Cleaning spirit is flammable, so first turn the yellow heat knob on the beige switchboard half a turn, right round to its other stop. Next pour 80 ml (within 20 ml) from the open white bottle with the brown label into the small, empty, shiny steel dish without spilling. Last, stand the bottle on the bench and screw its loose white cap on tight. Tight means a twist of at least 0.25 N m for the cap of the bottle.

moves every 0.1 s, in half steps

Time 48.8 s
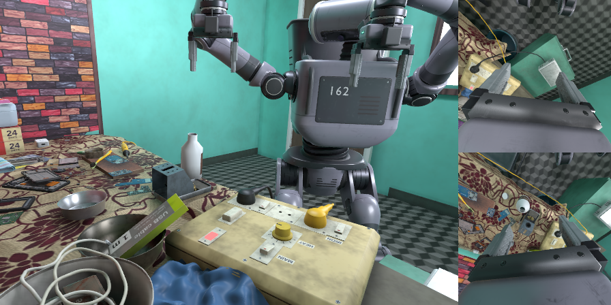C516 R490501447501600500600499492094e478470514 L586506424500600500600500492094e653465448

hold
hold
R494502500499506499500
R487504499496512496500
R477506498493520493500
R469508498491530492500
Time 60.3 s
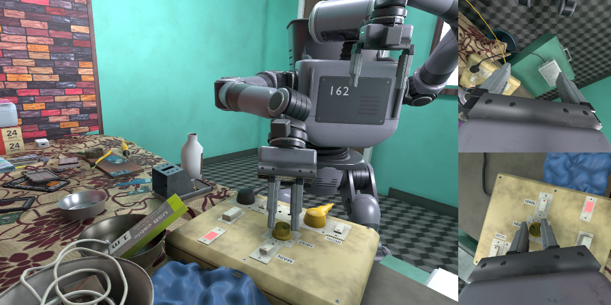C516 R525562356495584446400500509027e501515453 L586506424500600500600500492094e653465448

R503500500500426500500
R503500500500428500500
R503500500499432499500
R501500501499438499500
R501500501499450499500
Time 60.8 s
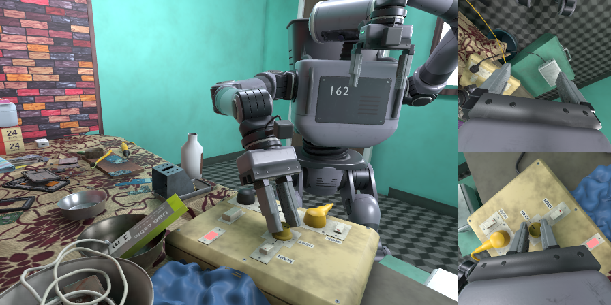C516 R526562356528584453414500449027e500518453 L586506424500600500600500492094e653465448

R500500500500466500500
R497500500500482500500
R497500500
hold
hold
R497500500500498500518
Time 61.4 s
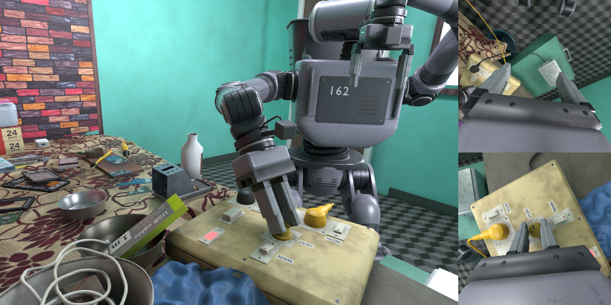C516 R526562356535584458423500436026e504518451 L586506424500600500600500492094e653465448

hold
hold
hold
hold
hold
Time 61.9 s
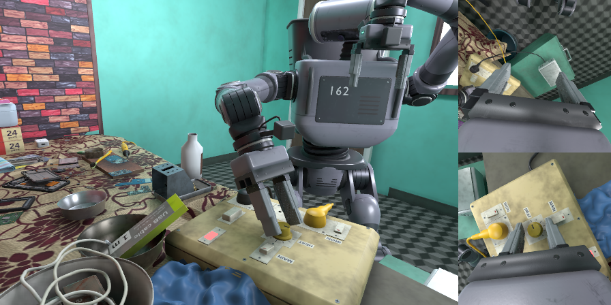C516 R526562356535584459424500436044e504518451 L586506424500600500600500492094e653465448

R501496501
R500488503
R496472507
R495448512
R491426519499502501500
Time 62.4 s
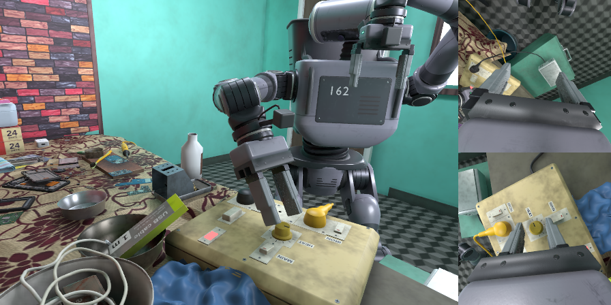C516 R525556357535584459424500435044e502516452 L586506424500600500600500492094e653465448

R487414529497504500500
R480416542496506499540
R470436559493510496540
R459460579490516496540
R450478598486522495540
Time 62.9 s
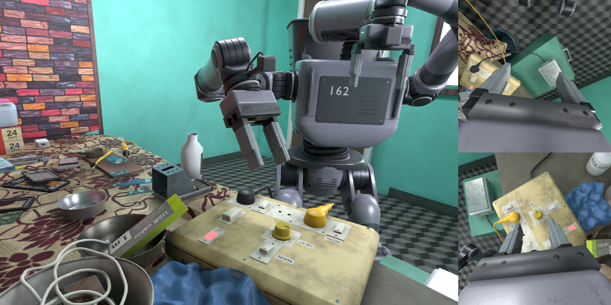C516 R518538370532581451418498442067e485511466 L586506424500600500600500492094e653465448

R446486611484526494527
R444492620483528492500
R440492624483530492500
R439492626481530494500
R439492626481530494500
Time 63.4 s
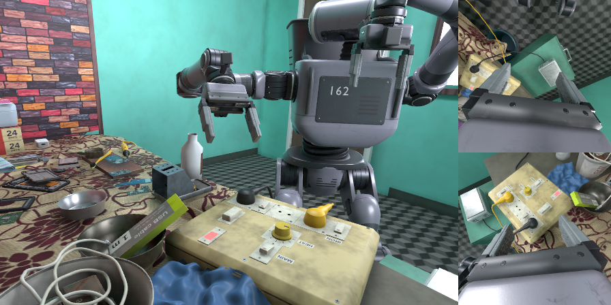C516 R503535401521570431406495466094e467511505 L586506424500600500600500492094e653465448

R439492626481530494500
R437490624483530492500e524482675
R437490624483528492500e548488672
R440490619483528492500e566496662
R447492601486524495500e571500633
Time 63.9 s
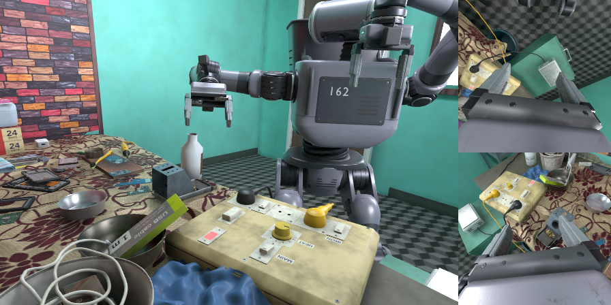C516 R487532434505556417400497493094e475507551 L586506424500600500600500492094e653466448

R459494579487518496500
R471498555491512498500
R482498535496508499500
R491498516499504499500
R495500506
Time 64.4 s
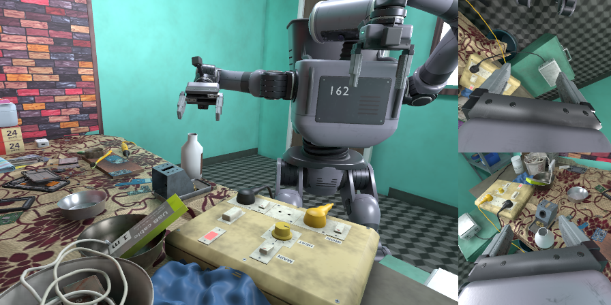C516 R480531447497550413400500503094e487509567 L586506424500600500600499492094e653465448

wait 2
R500500500
hold
R500502500500500500490
R500508500497500500500
R497518500496500502500
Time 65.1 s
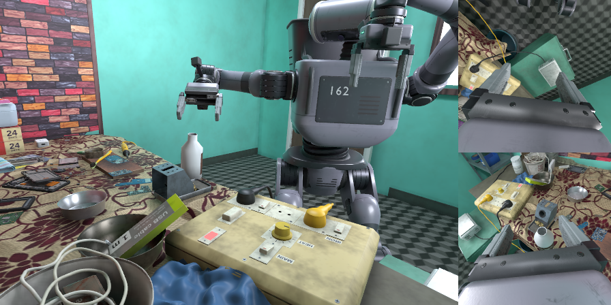C516 R480531447497550413400500504087e487509567 L586506424500600500600500492094e653465448

R494536500493500502500
R493554499490500502500
R489572498486502503500
R487580496485502505500e500534500 Le501500501
R490576493486500503500e498550496
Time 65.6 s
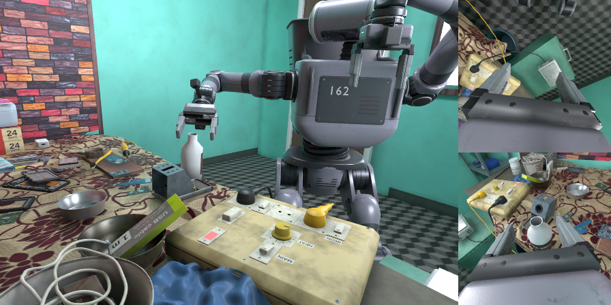C516 R478546447495540409400498504084e488513568 L586506424500600500600500492094e653465448

R491566489487500502500
R492558485490500502500
R494552483493500502500
R495540487493500502500
R497526492
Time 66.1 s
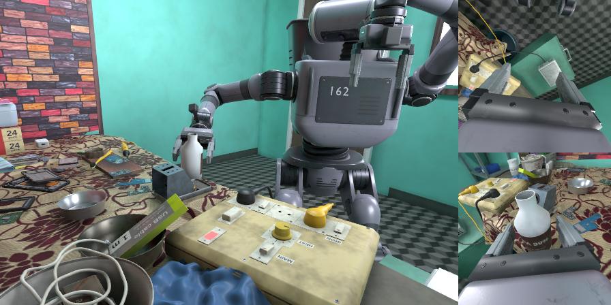C516 R476561443494531405400496504084e487527565 L586506424500600500600500492094e653465448

R498514496
hold
hold
R501498501500500500467
hold
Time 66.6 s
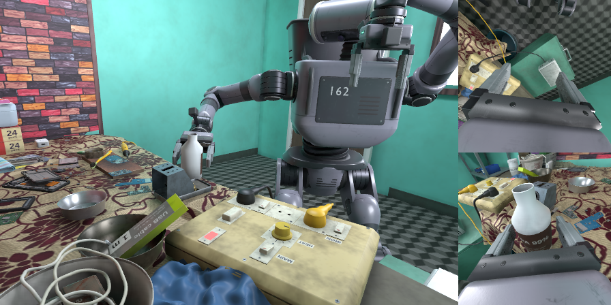C516 R476563443494531405400496505084e487528565 L586506424500600500600500492094e653465448

R500500500
hold
hold
hold
hold
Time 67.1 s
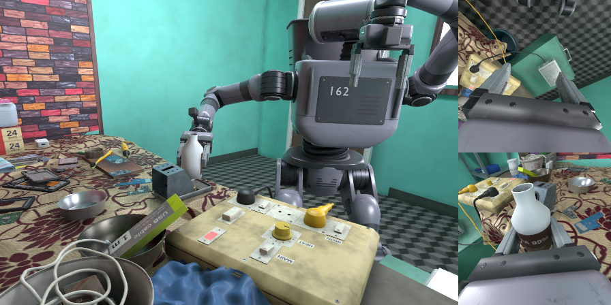C516 R476563443494531405400496505060e487529565 L586506424500600500600500492094e653465448

hold
R499492499
R497482497
R494462495
R493448493
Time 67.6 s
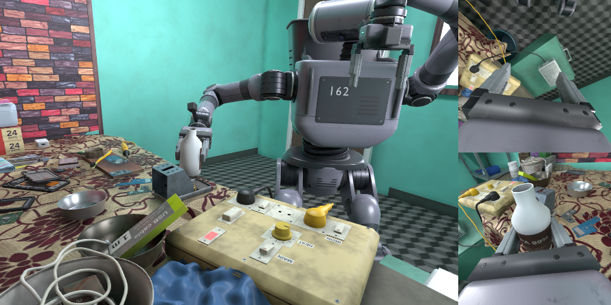C516 R475557442494531405400496505060e486526565 L586506424500600500600499492094e653465448

R485444489501502501500
R475448483503504503500
R461464475506510505500
R445482468510514507500
R426494459513520509500
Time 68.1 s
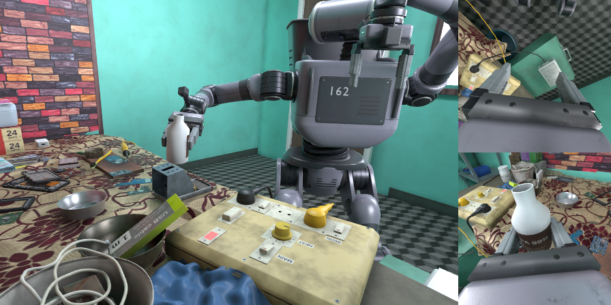C516 R465548436486537408401491512060e482526560 L586506424500600500600500492094e653465448

R410500453517524511500
R402506447523528513500
R400508449529528516500
R407510453533524520500
R418512459538520521500
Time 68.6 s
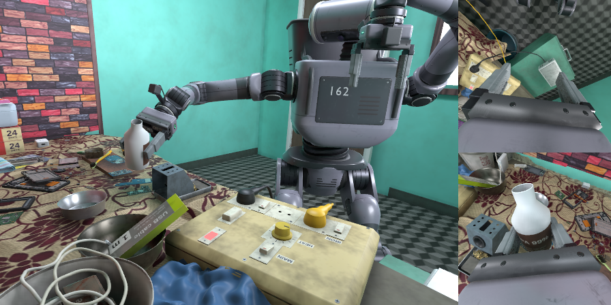C516 R441550422461553425408472529060e470522538 L586506424500600500600500492094e653465448

R429516467540518521500
R438518473542516520500
R445516477545514519500
R450516478545512519500
R454514482543510518500
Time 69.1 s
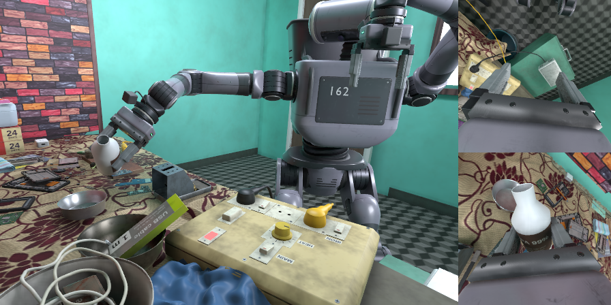C516 R425554415442568455419446524060e466511514 L586506424500600500600500492094e653465448

R457514485539510517500
R464510486532508513500
R473506488525506512500e513478439
R481504494517504508500
R488500495510502507500
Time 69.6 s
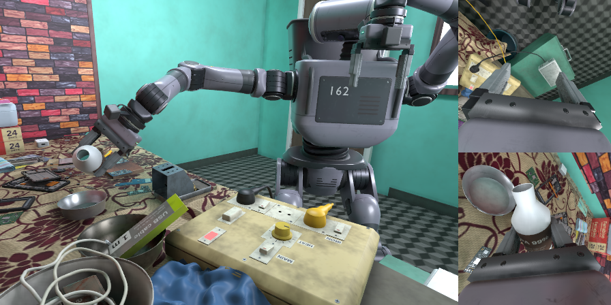C516 R417556412432569476427434515060e469505496 L586506424500600500600499492094e653465448

R496502499506502503500
hold
hold
R500502500503500500500
R499504501507500501500
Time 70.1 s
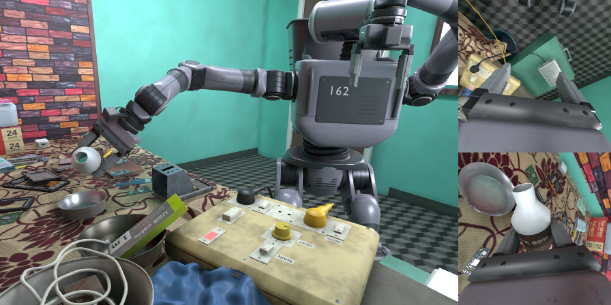C516 R417557412432570478427433513060e469505494 L586506424500600500600499492094e653465448

R499510504511500502500
R499512504514500505500
R499516504517500505500
R497516503517500505500
R497514503516500504500
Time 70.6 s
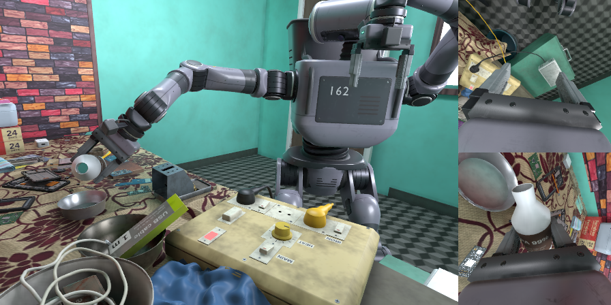C516 R416561413429569488430429503060e471505489 L586506424500600500600500492094e653465448

R497512503513500504500
R499510501511500502500
R500510503511500502500e505510488
R500506503509500502500e502512491
R499504501507500504500
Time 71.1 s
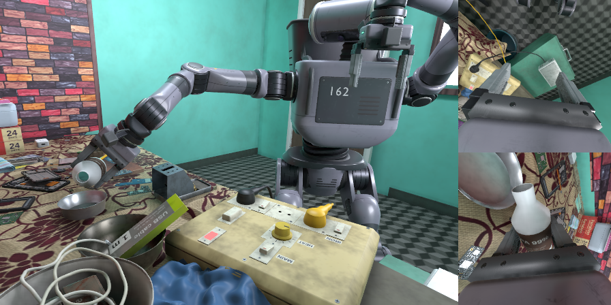C516 R416563414427568495432427497060e473507485 L586506424500600500600500492094e653465448

R500500500506500503500
R500500500504500501500
R500498500504500501500
R500498500504500501500
R500498500504500501500
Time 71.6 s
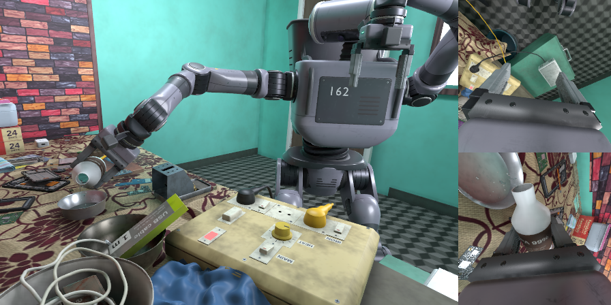C516 R416563414426568497433426493060e473507483 L586506424500600500600500492094e653465448

R500500500504500501500
hold
R501500501503500500500
hold
R500498500
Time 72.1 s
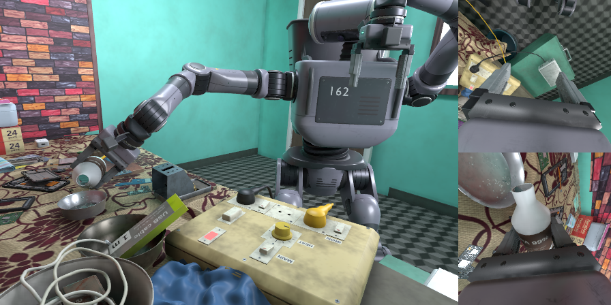C516 R416563414426567499433426491060e474507482 L586506424500600500600500492094e653465448

R499498499501500501500
hold
hold
hold
hold
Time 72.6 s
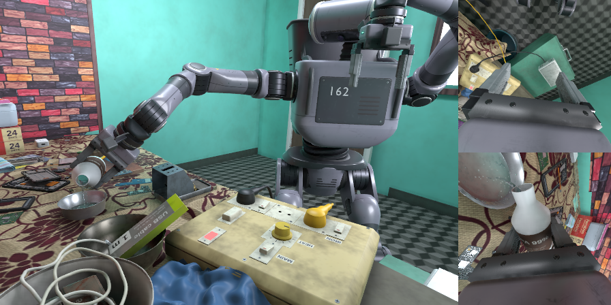C516 R416563414426567500433426491060e474507482 L586506424500600500600500492094e653465448

R500498500501500501500
hold
R503498500503500500500
hold
R500498500
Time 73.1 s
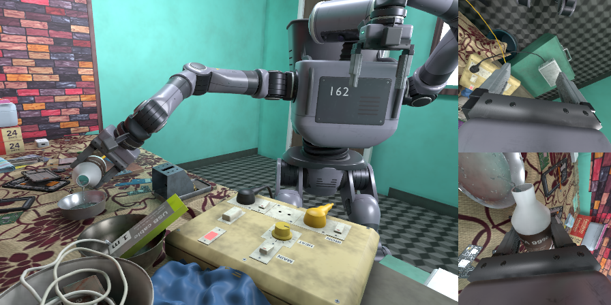C516 R416563414426567501433426490060e474507481 L586506424500600500600500492094e653465448

R500498500501500501500
R500498500
hold
hold
R500500500503500500500
